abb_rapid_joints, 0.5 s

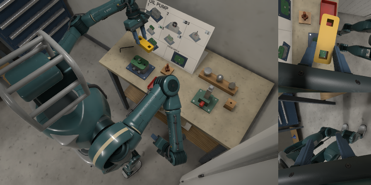R joints 90 -12 132 133 -79 -97 43, 224 -252 45, 9 65 -75, 23 -75 -62, 50. L joints 79 33 -57 82 -80 103 -38, 500 124 265, -14 -42 -90, -99 1 15, 37. Torso joints 494. Base. Camera 70 -419 1100, 23 36 -90, 72 -69 -9
T_ROB_R: MoveAbsJ [90.2,-12.1,131.8,133.5,-79.2,-96.9,43.2], vmax, fine, tool0;
T_ROB_R: g_MoveTo 50.4;
T_ROB_L: MoveAbsJ [79.0,32.9,-56.6,82.2,-80.0,102.6,-37.6], vmax, fine, tool0;
T_ROB_L: g_MoveTo 37.0;
Set_torso [494.0];
Set_base [0.0,0.0,0.0];

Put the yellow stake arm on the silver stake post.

T_ROB_R: MoveAbsJ [90.2,-12.0,131.7,133.6,-79.3,-97.0,43.0], vmax, fine, tool0;
T_ROB_L: MoveAbsJ [87.8,24.4,-68.8,71.2,-72.0,104.1,-58.1], vmax, fine, tool0;
T_ROB_L: g_MoveTo 0.5;
Set_base [-0.1,-0.1,0.0];
